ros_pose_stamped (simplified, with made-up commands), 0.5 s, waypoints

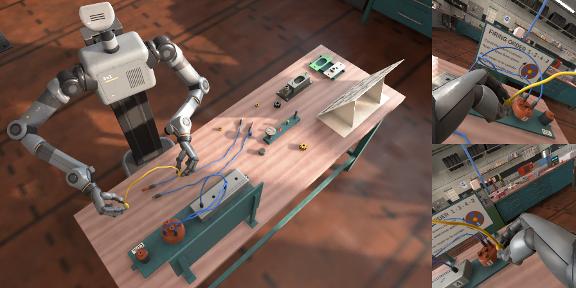R 622 -229 1061, 40 79 -46, 90 -44 2, 8, tips 14 30 124, 24 56 126, 6 54 124, -14 43 56. L 597 48 1057, 48 -74 -46, -84 -54 -1, 9, tips 14 -29 123, 24 -55 125, 6 -54 124, -14 -43 56. Base. Camera 1266 -106 2282, -50 24 -83, 47 88 -3
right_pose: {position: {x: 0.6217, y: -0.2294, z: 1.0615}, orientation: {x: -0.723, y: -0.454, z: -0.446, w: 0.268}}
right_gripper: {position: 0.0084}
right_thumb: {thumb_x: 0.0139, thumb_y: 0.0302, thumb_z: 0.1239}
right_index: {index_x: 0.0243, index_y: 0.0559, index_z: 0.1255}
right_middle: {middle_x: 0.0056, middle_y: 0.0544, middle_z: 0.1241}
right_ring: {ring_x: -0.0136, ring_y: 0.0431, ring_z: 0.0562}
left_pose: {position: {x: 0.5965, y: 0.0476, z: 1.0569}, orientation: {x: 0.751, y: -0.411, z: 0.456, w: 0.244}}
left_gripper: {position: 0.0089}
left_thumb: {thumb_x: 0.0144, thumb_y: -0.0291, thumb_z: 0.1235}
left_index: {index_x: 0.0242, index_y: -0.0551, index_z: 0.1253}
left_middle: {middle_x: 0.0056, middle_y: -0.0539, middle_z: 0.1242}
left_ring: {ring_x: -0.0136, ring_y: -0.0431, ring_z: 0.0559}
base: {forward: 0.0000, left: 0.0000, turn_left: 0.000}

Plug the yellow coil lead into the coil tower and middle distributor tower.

right_pose: {position: {x: 0.7134, y: -0.2949, z: 1.0581}, orientation: {x: -0.727, y: -0.446, z: -0.452, w: 0.260}}
right_gripper: {position: 0.0000}
right_thumb: {thumb_x: 0.0199, thumb_y: 0.0563, thumb_z: 0.1149}
right_index: {index_x: 0.0233, index_y: 0.0380, index_z: 0.1186}
right_middle: {middle_x: 0.0056, middle_y: 0.0465, middle_z: 0.1201}
right_ring: {ring_x: -0.0134, ring_y: 0.0432, ring_z: 0.0562}
left_pose: {position: {x: 0.6657, y: -0.0519, z: 1.0546}, orientation: {x: 0.774, y: -0.366, z: 0.473, w: 0.210}}
left_gripper: {position: 0.0000}
left_thumb: {thumb_x: 0.0196, thumb_y: -0.0543, thumb_z: 0.1154}
left_index: {index_x: 0.0232, index_y: -0.0392, index_z: 0.1193}
left_middle: {middle_x: 0.0056, middle_y: -0.0459, middle_z: 0.1203}
left_ring: {ring_x: -0.0135, ring_y: -0.0431, ring_z: 0.0558}
base: {forward: -0.0001, left: 0.0000, turn_left: 0.000}
